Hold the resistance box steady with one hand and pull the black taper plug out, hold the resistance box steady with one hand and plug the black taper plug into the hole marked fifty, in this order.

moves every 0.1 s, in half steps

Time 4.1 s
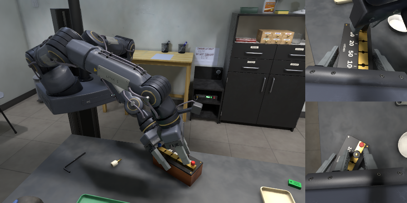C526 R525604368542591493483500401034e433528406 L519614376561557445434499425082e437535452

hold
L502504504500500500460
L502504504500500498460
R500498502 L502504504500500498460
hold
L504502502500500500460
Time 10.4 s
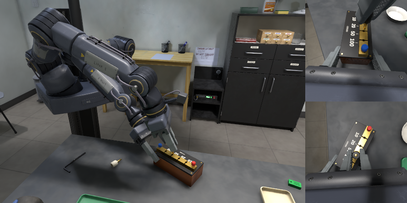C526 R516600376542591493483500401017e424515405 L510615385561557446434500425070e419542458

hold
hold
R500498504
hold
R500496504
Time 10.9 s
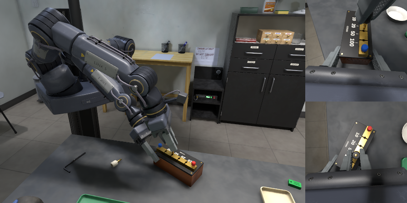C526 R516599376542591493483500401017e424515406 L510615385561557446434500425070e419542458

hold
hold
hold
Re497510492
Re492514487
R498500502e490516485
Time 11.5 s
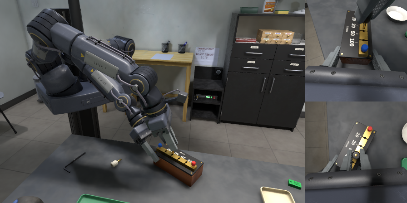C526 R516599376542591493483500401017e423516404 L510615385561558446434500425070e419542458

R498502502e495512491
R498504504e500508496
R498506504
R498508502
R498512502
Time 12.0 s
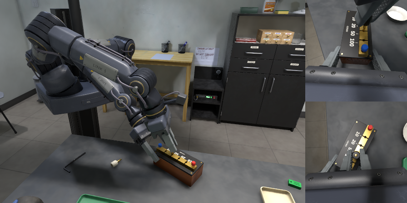C526 R516601376542591493483500401017e422518403 L510615385561558446434500425070e419542458

R500516502
R500520504
R500524504
R500528504 L500506502500500502500
R500530502 L500512502502500504500
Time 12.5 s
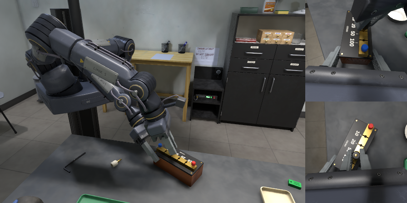C526 R516604376542590492483500401017e423519403 L510615385561557446434500425070e420542457

R498526502
hold
R498518502
R498508502
R498500504
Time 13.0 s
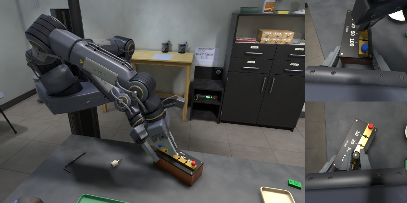C526 R516604376543590493483500401017e423519402 L510615385561558446434500425070e420541457

R500494504
R498492504
hold
L500512502
hold
hold
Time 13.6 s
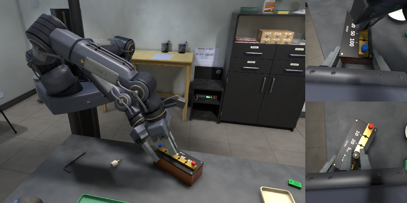C526 R516604376542591492483500401017e423519403 L510615385561558446434500425070e420541457

R498494502 L500508502500502500500
R498498502502500500517 L500502502498500498524
L500500502
hold
L502498502
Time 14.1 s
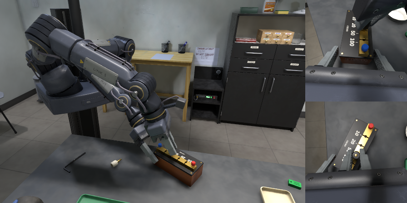C526 R516604376542590493483501401020e423519402 L510615385561557446434500425090e419543458

hold
hold
hold
R500482504 L498496504
R498464504
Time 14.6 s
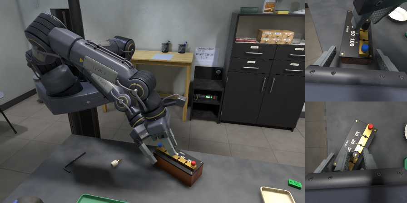C526 R516601376542590493483500401034e423518403 L510615385561557446434500425094e419543458

R496468504
hold
R500498502
hold
R500496502
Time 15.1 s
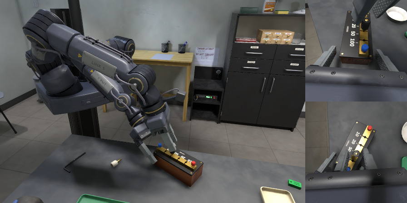C526 R516598376542591493483501401034e422516403 L510615385561557446434500425094e419543458

R494482499
R487462491
R474446481 L498484504502504504500e506482499
R462436470 L497466508507506505500e512454501
R451434461 L494450517509508509500e519424506
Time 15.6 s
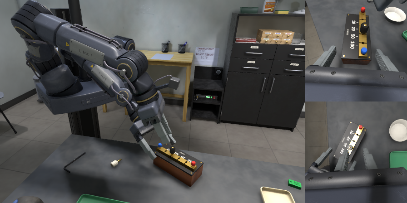C526 R509586371542590493483500401034e415511403 L509610386558560446431501427094e419538458

R445436456 L491442527511510511500
R440442453 L490438537512512513500
R442448454 L489442546512512513500
R449458460 L491450545511510511500e509436525
R458468467 L492462539509506507500
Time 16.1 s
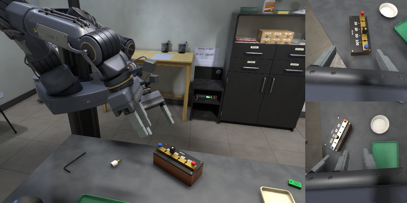C526 R494572358542590493483500401034e403505401 L506595396546572447424500435094e423515464

R476482483 L495480525505504505500
R489492495
R498498502 L502498504500500500500
hold
hold
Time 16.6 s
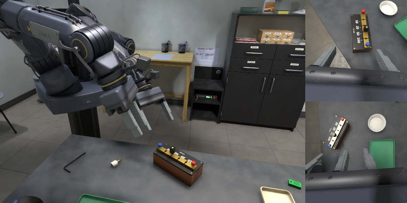C526 R492571356542590493483501401034e401504400 L506593398544573448424500436094e423512466

hold
hold
hold
hold
hold
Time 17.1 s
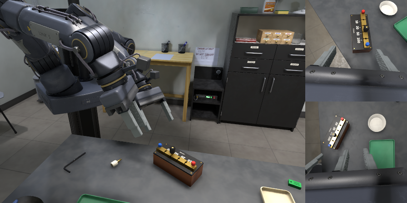C526 R492571356542591493483501401034e401504401 L506593398544573448424500436094e423512466

done
